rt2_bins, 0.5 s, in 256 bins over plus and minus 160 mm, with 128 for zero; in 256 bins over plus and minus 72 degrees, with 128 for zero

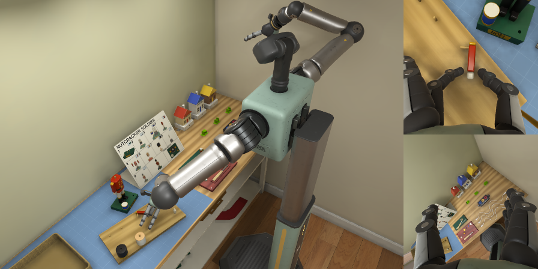R 402 -482 629, 63 -12 -77, -58 -73 -36, 126, tips 0 -75 145, 23 74 147, 0 74 147, -23 74 147. L 490 409 47, 45 31 -84, 56 -83 0, 26, tips 0 23 145, 23 -101 131, 0 -21 146, -23 -101 131. Base. Camera -367 1024 1366, 48 -60 -64, -80 -60 -4

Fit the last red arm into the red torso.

0 128 128 128 128 128 128 0 128 128 128 128 128 128 128 128 128 128 128 128 128 128 118 128 128 128 206 128 127 128 128 128 128 128 129 128 128 128 128 128 128 128
